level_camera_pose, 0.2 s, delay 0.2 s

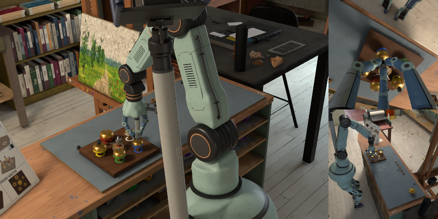R -132 867 1360, -1 100 0, -75 -1 -66, 10, tips 0 -13 146, 11 6 147, -12 8 146. Base. Camera 1877, -2 49 87, 100 3 0
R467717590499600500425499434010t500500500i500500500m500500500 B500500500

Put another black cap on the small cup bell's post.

R467719591499600500425499434000t500504498i495498497m506496497
